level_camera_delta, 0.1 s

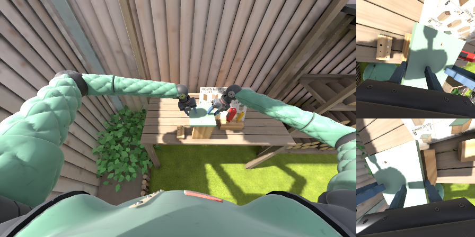R 235 640 540, -40 91 2, 91 40 2, 48. L 95 638 541, 39 92 2, 92 -39 2, 49. Base. Head 0 52. Camera 1642, 0 79 61, 100 0 0

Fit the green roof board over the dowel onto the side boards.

R492506500500499504497 L509503500500500497496 B500500500
